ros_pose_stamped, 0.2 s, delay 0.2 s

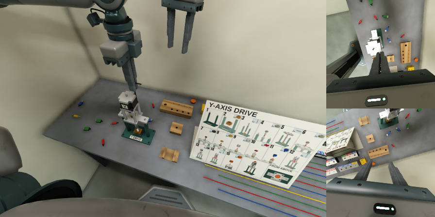R 625 32 1188, -1 0 -100, 57 82 0, 60. L 456 172 1109, -1 0 -100, 98 -19 -1, 3. Base. Head 9 50. Camera 132 13 1397, 63 10 -77, 15 -99 0
right_pose: {position: {x: 0.6248, y: 0.0317, z: 1.1876}, orientation: {x: -0.299, y: -0.954, z: -0.001, w: 0.004}}
right_gripper: {position: 0.0601}
left_pose: {position: {x: 0.4564, y: 0.1723, z: 1.1088}, orientation: {x: -0.770, y: -0.638, z: 0.003, w: 0.002}}
left_gripper: {position: 0.0031}
base: {forward: 0.0000, left: 0.0000, turn_left: 0.000}
head: {pan: 0.151, tilt: 0.872}

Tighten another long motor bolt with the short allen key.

right_pose: {position: {x: 0.6247, y: 0.0319, z: 1.1874}, orientation: {x: -0.299, y: -0.954, z: -0.001, w: 0.004}}
left_pose: {position: {x: 0.4544, y: 0.1715, z: 1.1092}, orientation: {x: -0.341, y: -0.940, z: 0.001, w: 0.000}}
left_gripper: {position: 0.0004}
head: {pan: 0.151, tilt: 0.870}
